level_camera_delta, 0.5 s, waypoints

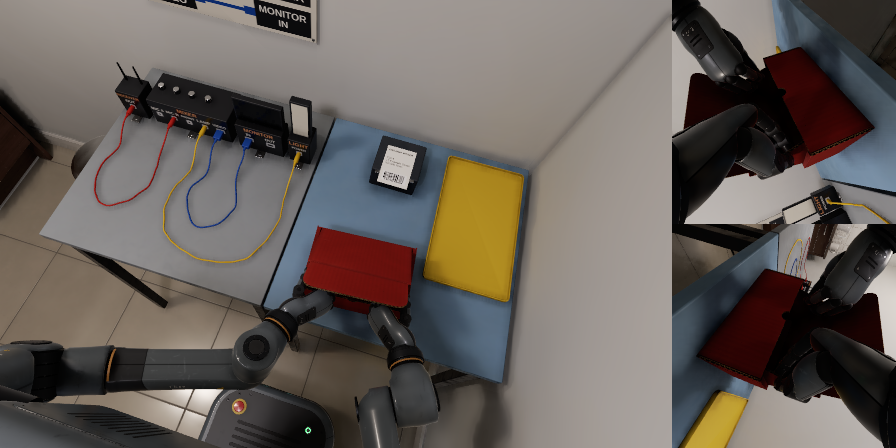R 166 824 220, 51 41 76, -83 0 55, 0, tips 17 38 123, 24 53 124, 6 55 124, -13 55 121. L -15 825 268, -5 41 91, -100 1 -6, 0, tips 17 -37 123, 24 -53 124, 6 -53 125, -13 -52 121. Base. Camera 950, 4 91 42, 100 -4 0

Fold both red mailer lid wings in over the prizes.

R506487494491491492507t500496500i500504500m500503500r500504500 L492490499496509514506t500504501i500496500m500496500r500496500 B500500500
